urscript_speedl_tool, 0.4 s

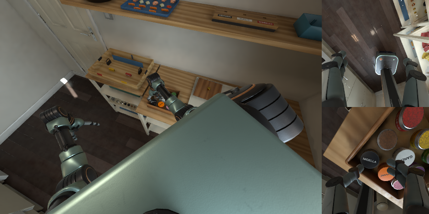R -43 743 474, 1 100 0, 90 -1 43, 53, tips 0 -36 145, 12 33 146, -12 35 147. L -476 678 197, 0 100 0, 82 0 58, 126, tips 0 75 145, 12 -74 147, -12 -74 147. Base. Camera 1684, 0 88 48, 100 0 0

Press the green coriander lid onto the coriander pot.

speedl(in_tool([-0.137, 0.191, -0.012, 0.00, 0.00, -0.95]), a=5) # right
rq_move(148) # right
set_thumb([0.000, 0.000, 0.000]) # right
set_index([0.000, 0.000, 0.000]) # right
set_middle([0.000, 0.000, 0.000]) # right
speedl(in_tool([-0.001, 0.002, -0.001, 0.00, 0.00, 0.00]), a=5) # left
rq_move(0) # left
set_thumb([0.000, 0.000, 0.000]) # left
set_index([0.000, 0.000, 0.000]) # left
set_middle([0.000, 0.000, 0.000]) # left
set_base([0.000, 0.000, 0.000])
